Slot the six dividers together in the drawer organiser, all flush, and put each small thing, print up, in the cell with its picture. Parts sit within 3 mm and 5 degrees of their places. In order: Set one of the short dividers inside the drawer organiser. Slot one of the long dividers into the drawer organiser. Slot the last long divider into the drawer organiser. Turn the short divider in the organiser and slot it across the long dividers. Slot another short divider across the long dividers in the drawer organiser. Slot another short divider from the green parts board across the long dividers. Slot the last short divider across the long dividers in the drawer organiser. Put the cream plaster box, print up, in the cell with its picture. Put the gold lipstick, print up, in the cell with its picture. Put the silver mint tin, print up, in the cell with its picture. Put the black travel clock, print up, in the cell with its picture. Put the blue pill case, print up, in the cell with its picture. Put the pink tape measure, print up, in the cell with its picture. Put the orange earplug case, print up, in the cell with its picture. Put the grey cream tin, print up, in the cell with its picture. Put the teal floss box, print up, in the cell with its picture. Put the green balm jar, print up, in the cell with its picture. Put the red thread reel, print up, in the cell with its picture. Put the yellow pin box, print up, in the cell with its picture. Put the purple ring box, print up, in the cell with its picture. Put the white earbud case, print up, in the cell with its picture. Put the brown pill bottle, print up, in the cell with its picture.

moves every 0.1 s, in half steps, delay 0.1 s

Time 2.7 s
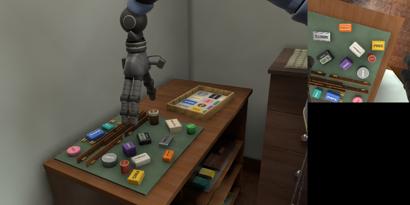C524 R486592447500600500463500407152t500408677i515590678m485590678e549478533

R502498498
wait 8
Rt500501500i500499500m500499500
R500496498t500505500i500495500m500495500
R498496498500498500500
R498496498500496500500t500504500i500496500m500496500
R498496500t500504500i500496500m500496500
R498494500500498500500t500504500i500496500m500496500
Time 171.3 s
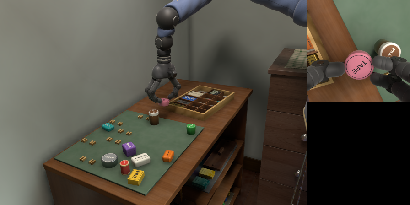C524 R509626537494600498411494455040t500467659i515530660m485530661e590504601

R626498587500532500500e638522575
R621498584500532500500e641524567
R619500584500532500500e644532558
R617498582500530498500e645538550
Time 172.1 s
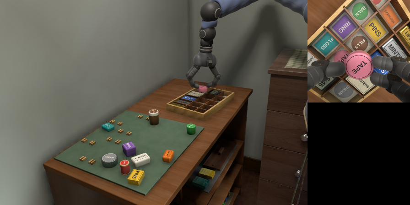C524 R556627571491600499401491495040t500467659i515530660m485530661e650515626

R536538525502510498500
R518536514
R508522503e509526505
R504508499
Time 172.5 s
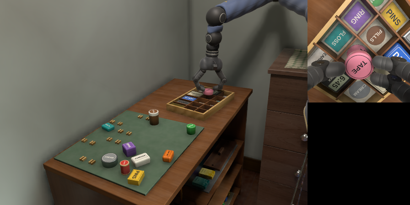C524 R563634576492600500400492502040t500467659i515530660m485530661e660522628

R502500498
hold
hold
Rt500507496i500496499
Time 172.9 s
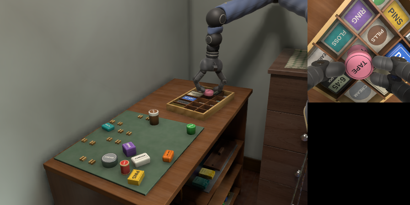C524 R563635576492600500400492501040t500467659i515530660m485530661e660524628

hold
R499496496
R497496494
hold
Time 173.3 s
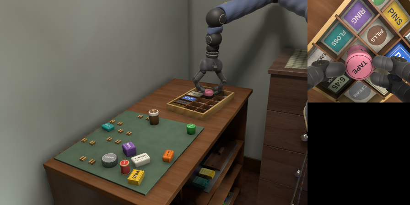C524 R563635576492600500400492501040t500468659i515531661m485531661e660524628

hold
hold
R502504500498498502500
R502514500496496503500
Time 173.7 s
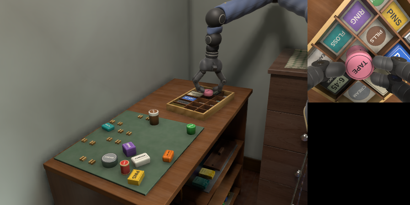C524 R562635576491600500400491501040t500468658i515531661m485531661e659523628

R504520499496498503500
R504520497496498503500
R502516498
R500510498
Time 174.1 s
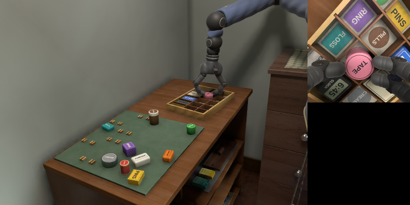C524 R563640576490599497401490499040t500468658i515531661m485531661e662526628

R500504498500500502500
hold
hold
hold
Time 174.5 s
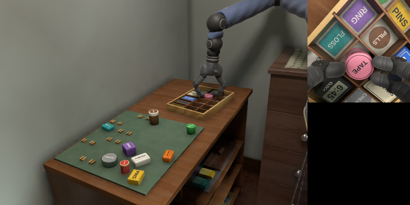C524 R563641576489599497401489499040t500468658i515531661m485531661e663528629

Rt500504499i500496499m500496499
Rt500501500i500499500m500499500
Rt500499500i500501500m500501500
Rt500498500i500503500m500503500
Rt500497500
hold
Rt500499500
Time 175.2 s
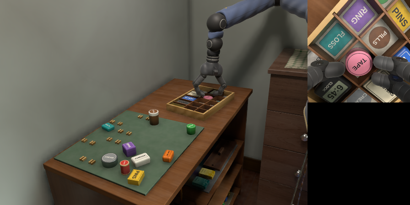C524 R563641576489599497401489499044t500466659i515533661m485533661e663528629

Ri500500499m500500499
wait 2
R501496496
R501492496
R502488498
R500484498
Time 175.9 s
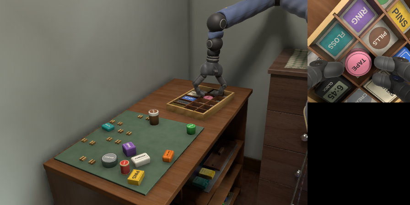C524 R563640576489599497401489499045t500465659i515533660m485533660e663528629

R500482498
R500486498
hold
hold
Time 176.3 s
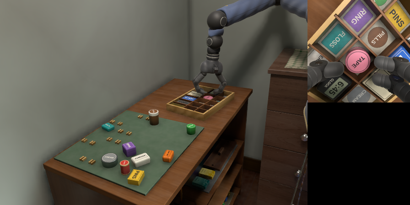C524 R563638576489599497401489499045t500465659i515533660m485533660e663527628

hold
R499488494500498500500t500503500i500495500m500495500
R496478486500492500500
R488466469502482498500t500504500i500495500m500495500e475478497
R476462447502468498500t500502500i500500499m500500499e451464493
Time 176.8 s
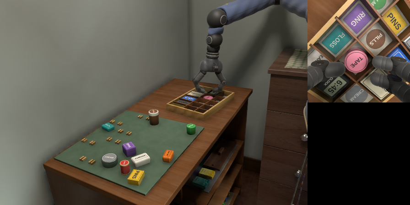C524 R562635574489599497401489495039t500468659i515529660m485529660e663526628

R462472421502450498500t500504499i500499499m500499499e417460488
R451486398500434498500t500499500i500499500m500499500e392462481
R445496387500426498500t500501499i500498500m500498500e370464470
R445498381502422498500t500502499i500497500m500497500e361466461
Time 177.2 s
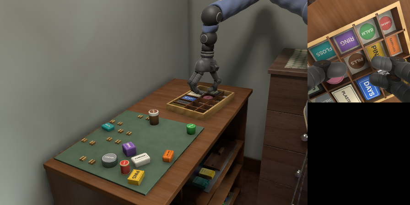C524 R553631557493600494410491457036t500470658i515528659m485528659e645517625

R442496377502420498500t500501500i500500501m500500501e356468452
R444496375500420498500t500502500i500499500m500499500e358470441
R444496377500420500500t500500501e363474433
R444498379502420500500t500502500i500498500m500498500
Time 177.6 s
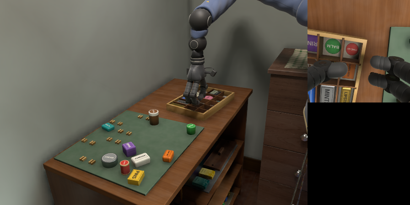C524 R541631531499600494449494414033t500471658i515527660m485527660e612509614

R444498379502420500500t500500501i500500501m500500501e370498424
R444496377500420502500e382500420
R444496377500420502500i500501500m500501500e386492409
R446496374502420502500e388484395
